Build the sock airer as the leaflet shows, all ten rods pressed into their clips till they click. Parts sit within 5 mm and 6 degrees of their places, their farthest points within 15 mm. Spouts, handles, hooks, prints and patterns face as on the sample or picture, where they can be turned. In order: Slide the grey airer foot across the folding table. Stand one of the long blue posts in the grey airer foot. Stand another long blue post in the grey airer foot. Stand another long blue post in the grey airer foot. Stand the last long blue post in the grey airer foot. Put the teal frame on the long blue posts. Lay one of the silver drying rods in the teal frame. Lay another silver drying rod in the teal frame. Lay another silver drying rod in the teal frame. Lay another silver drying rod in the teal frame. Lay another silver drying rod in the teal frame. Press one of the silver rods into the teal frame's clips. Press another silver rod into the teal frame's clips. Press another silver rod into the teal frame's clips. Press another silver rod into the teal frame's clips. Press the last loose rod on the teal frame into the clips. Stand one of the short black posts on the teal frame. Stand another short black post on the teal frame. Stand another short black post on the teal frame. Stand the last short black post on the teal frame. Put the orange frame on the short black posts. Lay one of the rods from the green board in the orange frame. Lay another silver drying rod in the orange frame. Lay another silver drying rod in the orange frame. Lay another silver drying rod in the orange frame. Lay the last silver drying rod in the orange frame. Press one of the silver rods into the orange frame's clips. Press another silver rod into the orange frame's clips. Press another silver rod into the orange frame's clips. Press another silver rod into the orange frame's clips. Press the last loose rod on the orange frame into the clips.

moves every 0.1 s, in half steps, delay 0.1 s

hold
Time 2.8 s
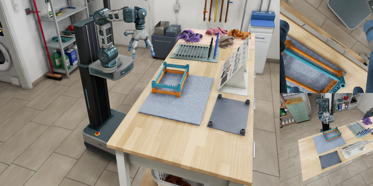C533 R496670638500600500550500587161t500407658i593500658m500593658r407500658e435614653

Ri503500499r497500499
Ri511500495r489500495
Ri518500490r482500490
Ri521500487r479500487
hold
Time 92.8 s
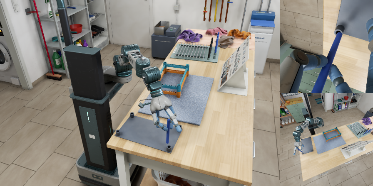C533 R530697470529586457585497552006t500489656i598500656m500515656r403500656e484643564

R505526487502500497500
R503528495
R501532498
R500532500
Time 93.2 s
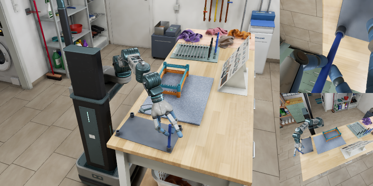C533 R531702468530585458585496552006t500490656i598500656m500515656r403500656e484645562

R499542502
R499546502
R501544503
R501542503
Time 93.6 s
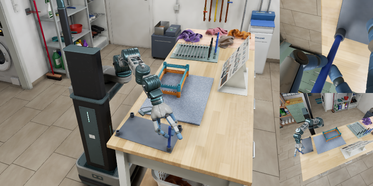C533 R531706468531585457585496552006t500489656i598500656m500514656r403500656e484646562

R500538500
R500532500t500533474m500454457
R500530500
R502518501
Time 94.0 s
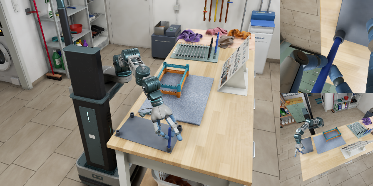C533 R531707468531585456585496552006t500490655i598500656m500515656r403500656e484647562

R501506503
R502504501
hold
hold
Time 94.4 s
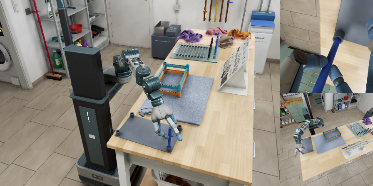C533 R531707468530586458585496552006t500490655i598500656m500515656r403500656e484647562

R502502501t500525482m500462470
R501500503t500509495m500485492
R501498503t500499500m500501500
R501494503t500497500m500503500
R494478510t500496500m500505500
R487460523t500483500i513500493m500514500r487500493
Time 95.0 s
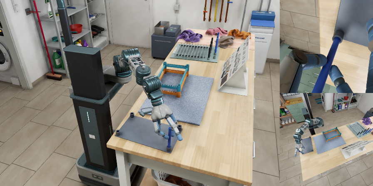C533 R531706468530586458585496552013t500486656i598500656m500518657r403500656e484645563

R486452536499498502500t500483501i519500488r483500490
R492458546501494503500t500489501i518500488m500508500r480500487
R506468566500488504500i513500491r486500490
R521476588500486504500i509500492r490500492
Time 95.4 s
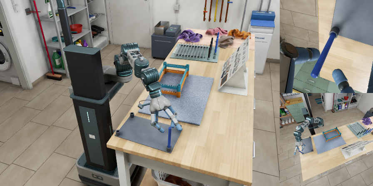C533 R529697476530586459584497555041t500470657i615500645m500530657r385500645e483637572

R536484603501482503500r494500495
R541490606501482503500i504500497r496500496
R541492606501482503500
R542492609501482503500
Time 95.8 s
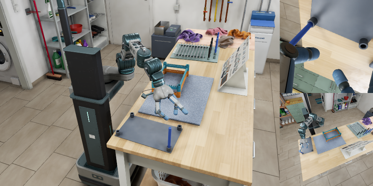C533 R537694497534586462576499565041t500470657i623500639m500530657r377500639e486629589

R542492609501482503500i501500499
R541492606501482503500
R543490607503482502500
R543492607503482502500
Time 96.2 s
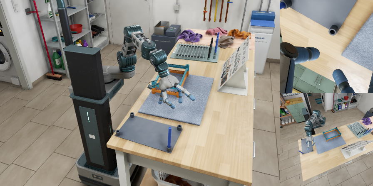C533 R547692520537587467567500574041t500470657i624500638m500530657r376500638e487624605

R544492605502480501500
R543492607502480501500
R541492606502482501500
R541492606502482501500
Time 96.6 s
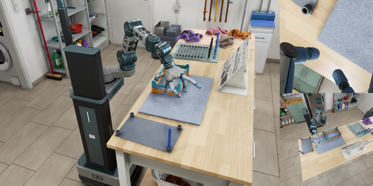C533 R557691543541587473556499583041t500470657i624500638m500530657r376500638e487621618

R543492607503480502500
R543492607503480502500
R542494604502482501500
R543494607502482501500
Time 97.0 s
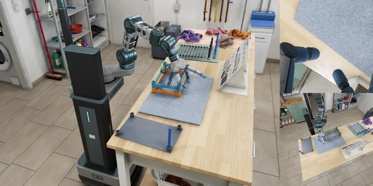C533 R566689565543588480544498590041t500470657i624500638m500530657r376500638e487619628

R543494607502480501500
R543496607502480501500
R541498606502482501500
R543498607501482503500
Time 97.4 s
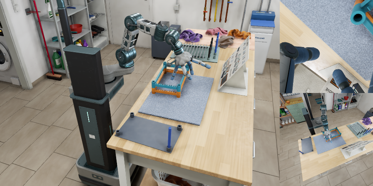C533 R576688588545588487532498595041t500470657i624500638m500530657r376500638e488619637

R543498607501482503500
R544498605502480501500
R543498607502480501500
R543500607502482501500
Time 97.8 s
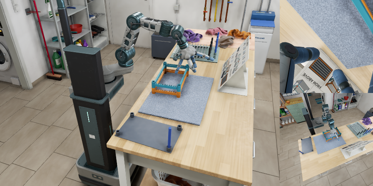C533 R586688610545589494519498598041t500470657i624500638m500530657r376500638e491620643

R543500607500482500500
R543500607500480500500
R541500606500482500500
R543502607499482502500
